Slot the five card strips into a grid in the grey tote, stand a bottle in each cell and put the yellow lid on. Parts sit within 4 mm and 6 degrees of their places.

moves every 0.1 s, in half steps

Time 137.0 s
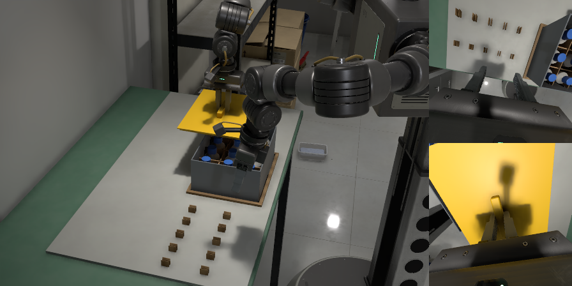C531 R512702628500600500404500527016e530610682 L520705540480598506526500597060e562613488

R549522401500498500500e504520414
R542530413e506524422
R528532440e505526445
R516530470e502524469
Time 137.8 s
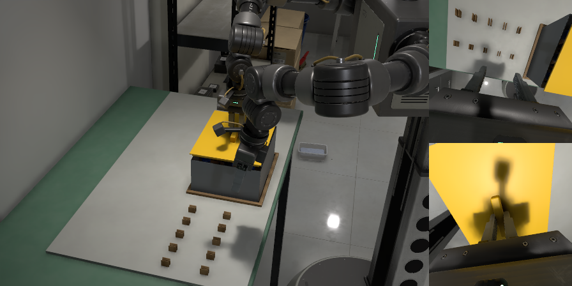C531 R521710610500600500403500526016e531617664 L520705540480598506526500597060e562613488

hold
hold
R503500502500500496500
R506502501501500491500
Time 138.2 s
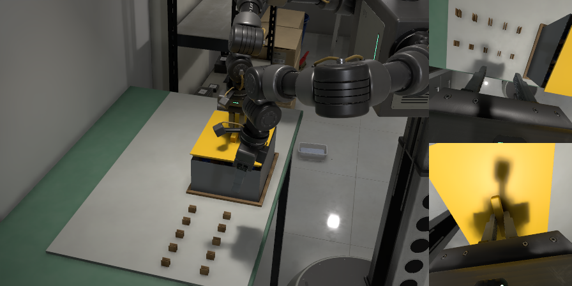C531 R521710610501600500403501526016e531617664 L520705540480598506526500597060e563613488

R506506501
R503510499502500497500
R497508498
R493506496
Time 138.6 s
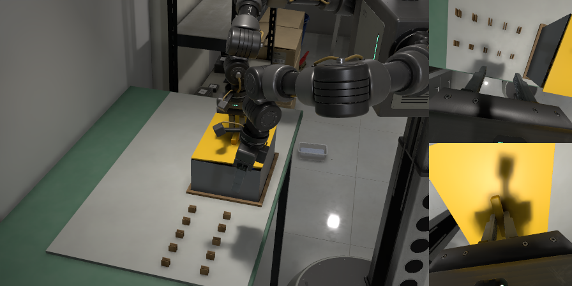C531 R522712609504600501403504526016e531618663 L520705540480598506526500597060e563613488

R494504499499500502500
R497508501498500503500
R500508500497500505500
R500508500497500505500
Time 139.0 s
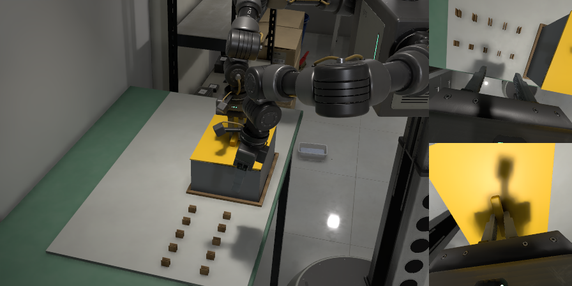C531 R521714609503600501403503526016e531619663 L520705540480598506526500597060e563613488

R502506501
R503504502499500502500
R503504502
R502506501499500502516
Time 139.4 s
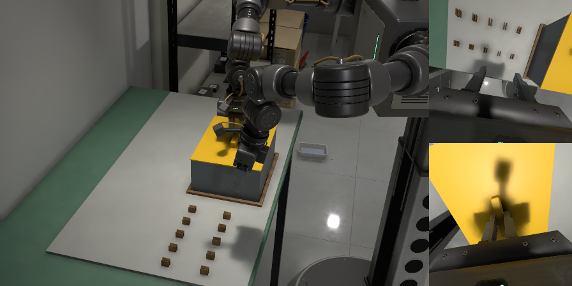C531 R521715609500600500403500526016e531620664 L520705540480598506526500597060e563613488

hold
R503506499
hold
hold
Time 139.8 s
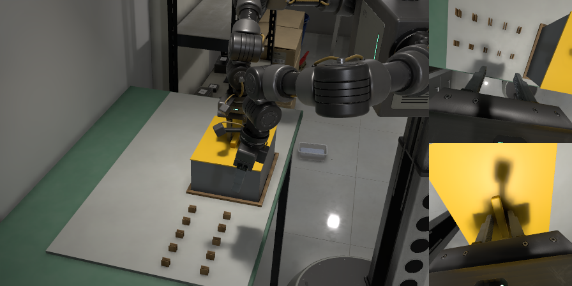C531 R521716609500600500403500526032e531621664 L520705540480598506526500597060e563613488

hold
hold
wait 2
R499488502
R499472502
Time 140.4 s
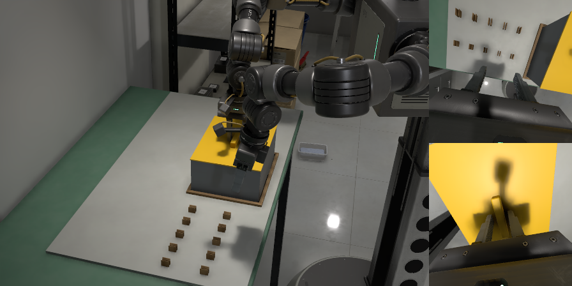C531 R521715609500600499403500526032e531620665 L520705540480598506526500597060e563613488

R502446501
R503426502500500500528
R501406505
R505400512e518410513
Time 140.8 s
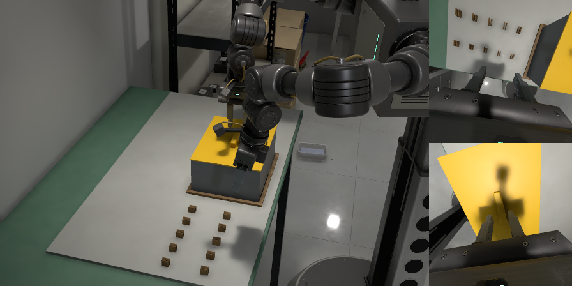C531 R522702610500600499403500526039e532611667 L520705540480598506526500597060e563613488

R511402525e521406524
R520414542
R527448560
R529484568
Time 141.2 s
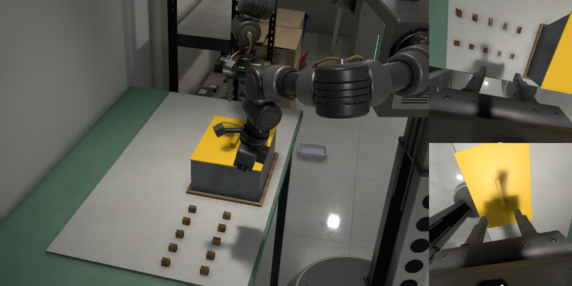C531 R524686615499600499403500526060e535596675 L520705539480598506526499597060e563613488

R523514555
R514522531501500498500
R506518510
hold
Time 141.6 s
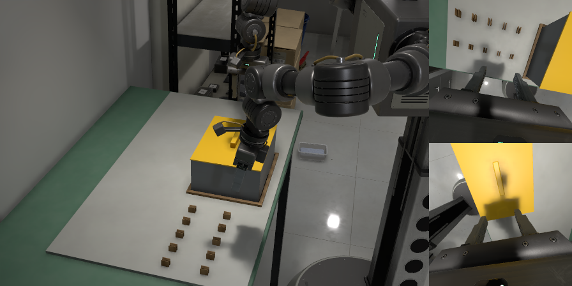C531 R528688625500600499403500526060e534597682 L520705540480598506526500597060e563613488

hold
hold
hold
hold
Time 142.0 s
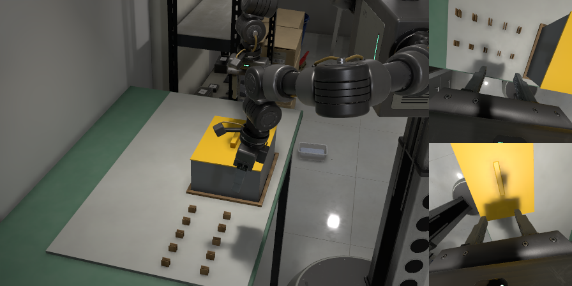C531 R528688625500600499403500526060e534598682 L520705540480598506526500597060e563613488

hold
hold
hold
hold
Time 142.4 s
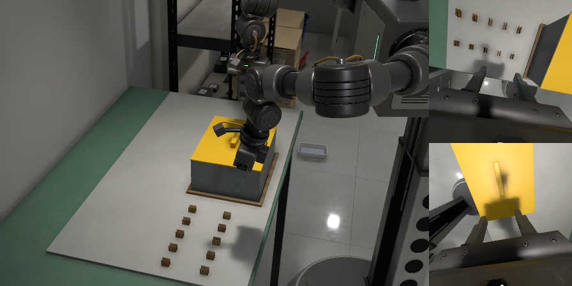C531 R528688625500600500403500526060e534598682 L520705540480598506526500597060e563613488

hold
hold
hold
hold
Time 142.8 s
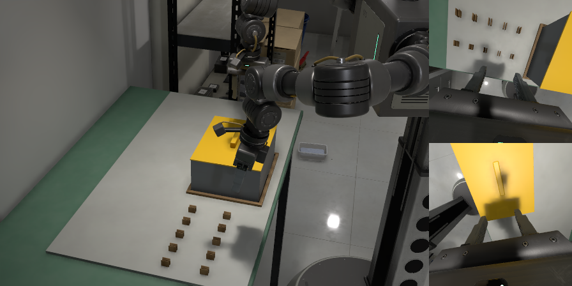C531 R528688625500600499403500526060e534598682 L520705540480598506526500597060e563613488

hold
hold
hold
hold
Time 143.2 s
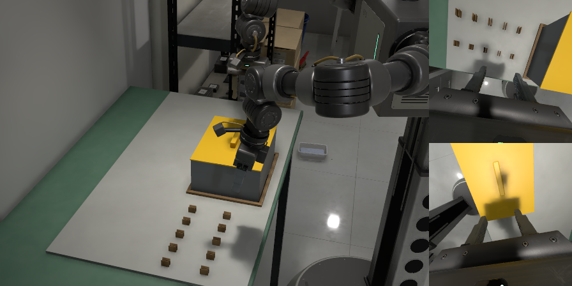C531 R528688625500600499403500526060e534598682 L520705540480598506526500597060e563613488

done
